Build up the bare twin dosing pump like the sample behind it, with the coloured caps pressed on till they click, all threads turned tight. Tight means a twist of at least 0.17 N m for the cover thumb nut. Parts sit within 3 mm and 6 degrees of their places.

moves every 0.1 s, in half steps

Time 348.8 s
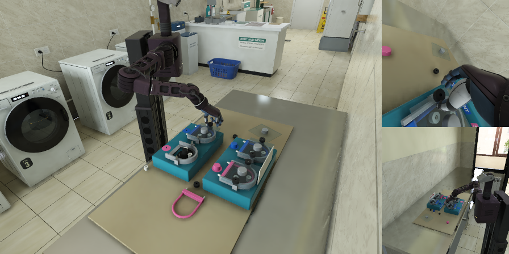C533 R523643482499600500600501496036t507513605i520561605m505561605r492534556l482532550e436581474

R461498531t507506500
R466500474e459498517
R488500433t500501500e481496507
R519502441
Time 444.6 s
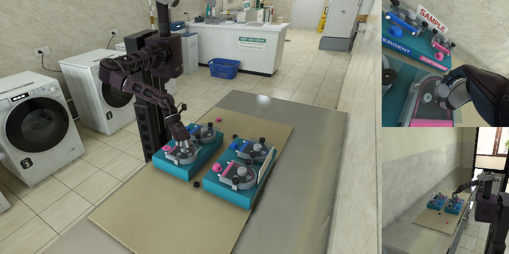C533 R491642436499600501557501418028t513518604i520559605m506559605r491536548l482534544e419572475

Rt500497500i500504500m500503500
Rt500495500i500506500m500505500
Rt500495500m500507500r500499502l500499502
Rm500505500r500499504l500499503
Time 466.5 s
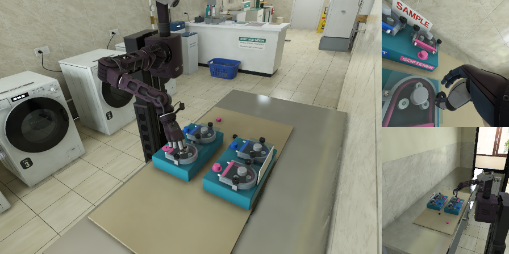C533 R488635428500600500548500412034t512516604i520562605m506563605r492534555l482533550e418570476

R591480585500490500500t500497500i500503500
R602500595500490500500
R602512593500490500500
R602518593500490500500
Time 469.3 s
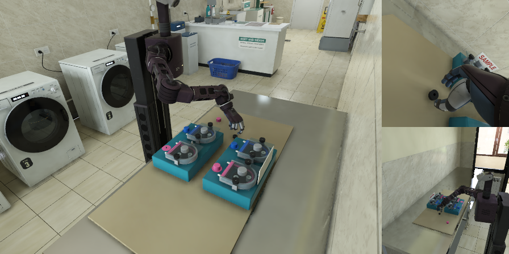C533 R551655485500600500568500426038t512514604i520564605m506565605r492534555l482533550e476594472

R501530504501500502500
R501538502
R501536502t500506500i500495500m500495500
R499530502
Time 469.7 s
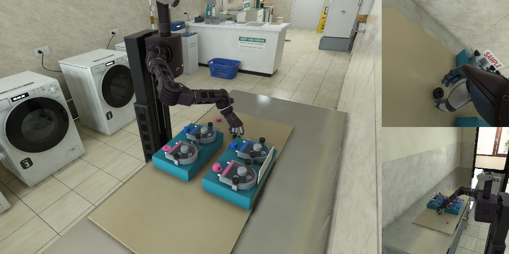C533 R551662485499600500568501426036t512515604i520563605m506564605r492534555l482533550e477598474

R499518502i500495500m500495500
R499508502t500504500i500495500m500495500
Rt500504500i500495500m500495500
Rt500504500i500495500m500495500
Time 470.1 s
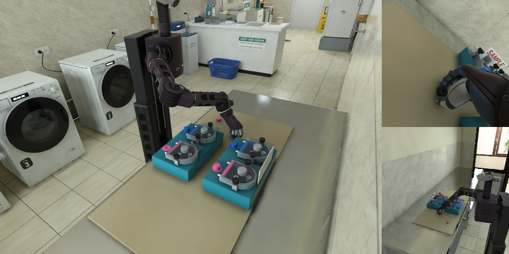C533 R551665485499600500568501426023t513521605i520557605m506557605r492534555l482533550e477599474

Rt500504500i500495500m500495500
Rt500499500i500499500m500497500
Rt501506498i499498499m500498499l501500499
Rt501512496i499496498m500496498r500500498l501500498
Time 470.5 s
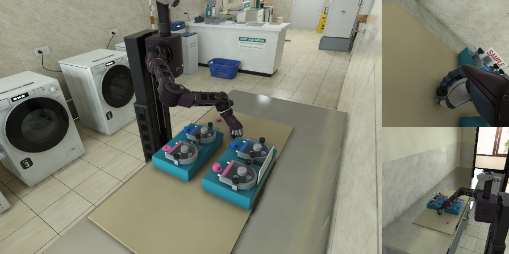C533 R551665486499600500568501426020t513521605i520554605m506554606r492534555l482533550e477599474

Rt501517495i499493498m499495497
Rt501515496m499494497r500500497l501500498
Ri499492498m499493497l501500498
Rr500500498
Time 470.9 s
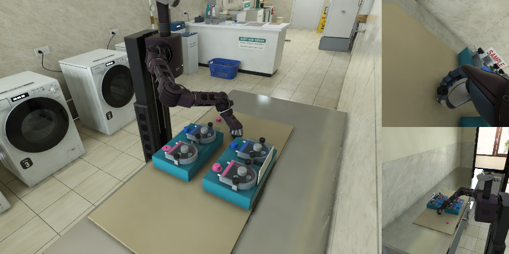C533 R551665486499600500568501426018t513524604i520554605m505554605r492533553l483533548e477599474

Rr500500498l500500498e503486497
Re514468496
Rr500500498l500500498e522450496
Re525450500
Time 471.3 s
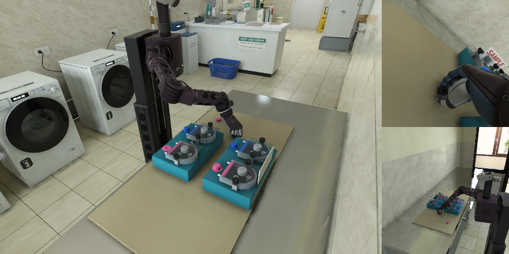C533 R551665485500600500568500426018t513524604i520554605m505554605r492533551l482533546e480594474

Rr500500498l500501498e525446501
Re531446506
Re534442510
R499498504500500500500r500501499l500501499e535446513
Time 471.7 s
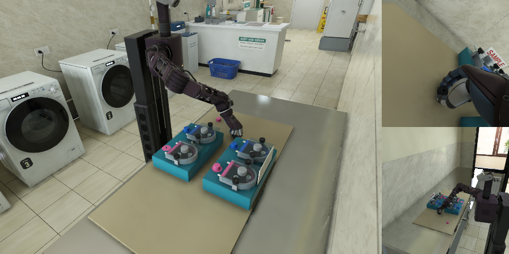C533 R551665486500600500568500426017t513524604i520554605m505554605r492533549l482534544e486583475

hold
hold
R498500501
Rr500501499l500501500
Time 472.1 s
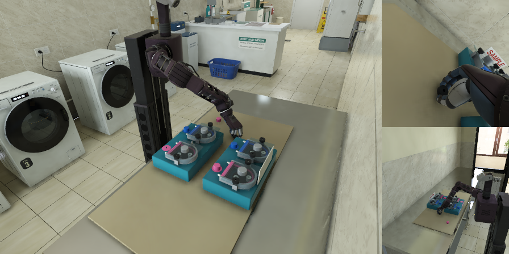C533 R551665486500600500568500426017t513524604i520554605m505554605r492534548l482534543e489579476

hold
hold
R496446499500498500500e464492481
R486394493500490500500t500513497r499501500
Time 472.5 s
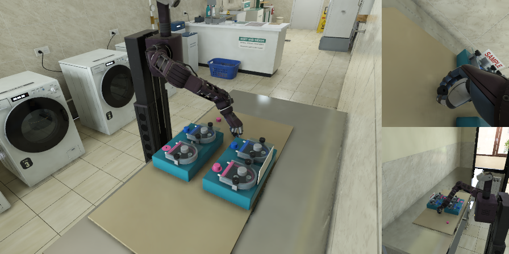C533 R551658485500600500568501427017t513524604i520554605m505554605r492535547l482535543e487579475

R460378474500472500500e387470458
R432398456500454500500e352482459
R409430438500444500500
R398454428500442500500
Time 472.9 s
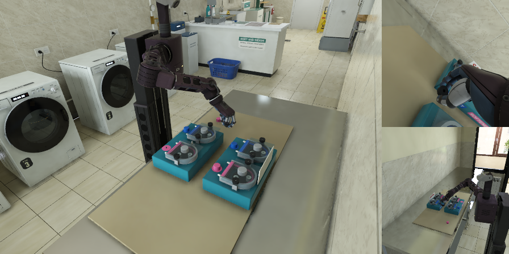C533 R537640475499600500588501452018t511524605i520554605m505554605r491536547l482535543e459574467

R393470425500442500500
R393474425500444500500
R395478425498444501500
R395478427498444501500t502514496m501493498
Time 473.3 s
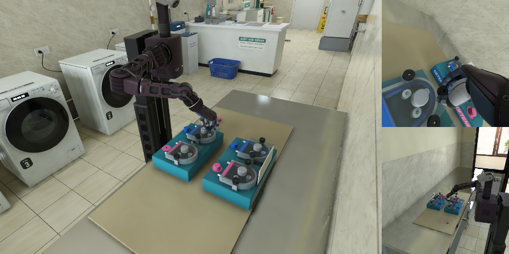C533 R515635460500600500599500488018t511524605i520553605m505554605r491536547l482535543e429581470

R403482433500446500500
R416488442500452500500
R441504458499464502500
R467518476499474502500
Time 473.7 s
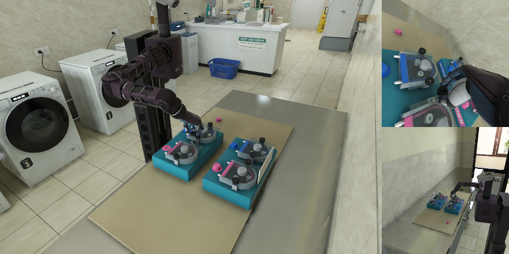C533 R499634449500600500598500517018t512524604i520553605m506554605r491536547l482535543e419585475

R485524492t502512496i499494498m499494497r500501499
R496520499501494502500t502509497i499495499m499495498
R501512502
Ri499496499
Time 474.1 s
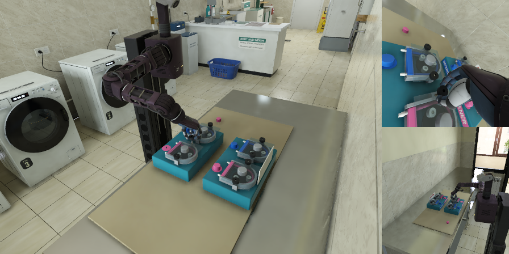C533 R498638448500600500598500522018t512523604i520554605m505554605r491536547l482535543e420585474

R501502502498500501500
hold
hold
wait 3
R503498503
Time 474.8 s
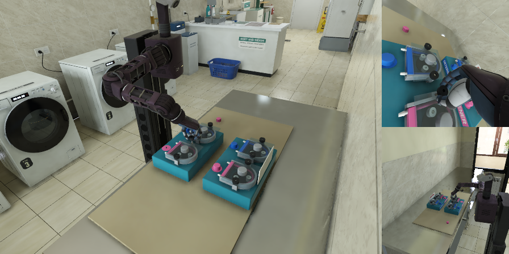C533 R498638448500600500598501522018t512523604i520554605m505554605r491536547l482535543e420585474

hold
hold
hold
R501502502
R500506500
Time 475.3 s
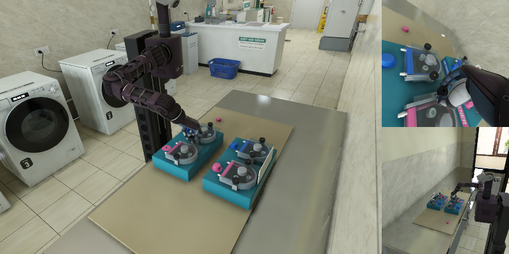C533 R498638448500600500598501522018t512523604i520554605m505554605r491536547l482535543e420585474

R500508500
R501508502
R501508504
R501510504
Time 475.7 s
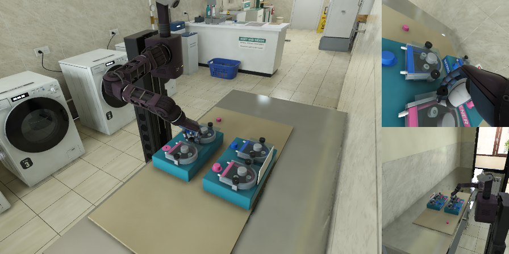C533 R498640448500600500598501522018t512523604i520554605m505554605r491536547l482535543e420585474

hold
hold
hold
R501502502
R501504502
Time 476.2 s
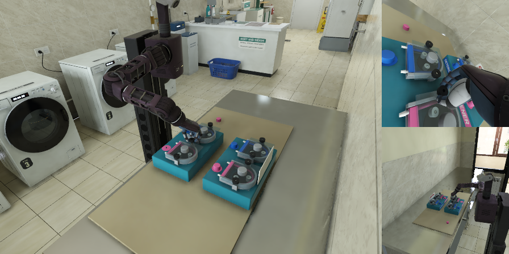C533 R498641448500600500598501522018t512523604i520554605m505554605r491536547l482535543e421585474

R502506501
R501504502500506500500
R501502502500538500500
R499500502501574502500
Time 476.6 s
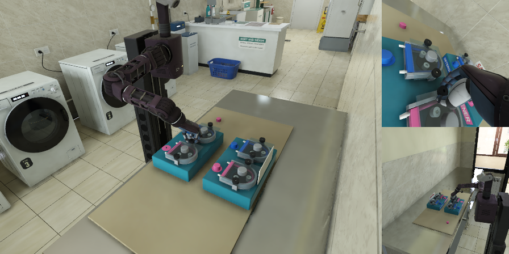C533 R498642448499600500599501512018t513523604i520554605m505554605r491536547l482535543e419585475

R499500504500592500500
R501500504500592500500t501511497i499494498m500494498
R501500504500594500500t502512497i499493498
R501500504500596500500t502511497
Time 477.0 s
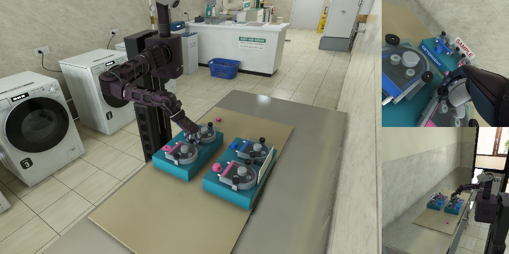C533 R498642448499600501591501458018t512524604i520554605m505555605r491536547l482535543e415585477

R501498502498570499500t501505499i500498499m500497499
Rt500499500i500501500m500501500
R501500502500508500500t500497500i500503500m500503500
Rt500495500i500505500m500505500
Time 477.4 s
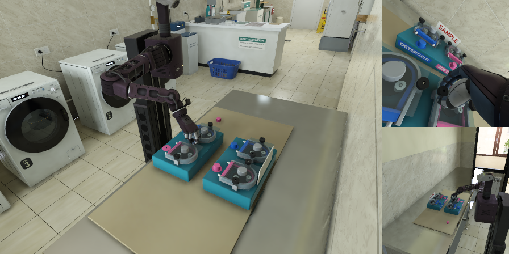C533 R499642448500600500568500426021t511522604i520555605m506557605r491536547l482535543e417584476

hold
Rt501498500i500504500r500500501l500500501
Rt501499500r500497503l501498503
Rr500499504l500499503
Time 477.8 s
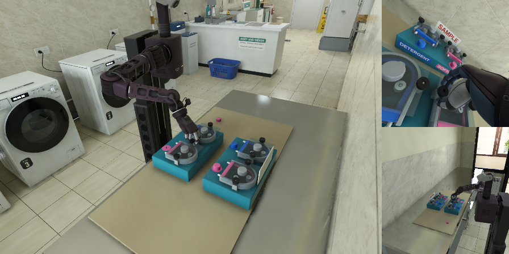C533 R499642448500600500568500426029t512519604i520560605m506560605r491536548l482535544e417584476

Rr500498506l501498504
Rl500499503
Rr500499504l501499503
hold
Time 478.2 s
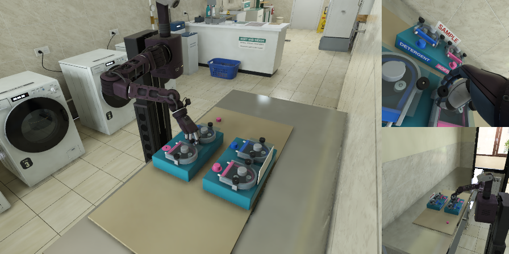C533 R499642448500600500568500426029t512519604i520560605m506560605r491534554l482533549e417584476

hold
R511498509l500500501
R517496516
R514498527
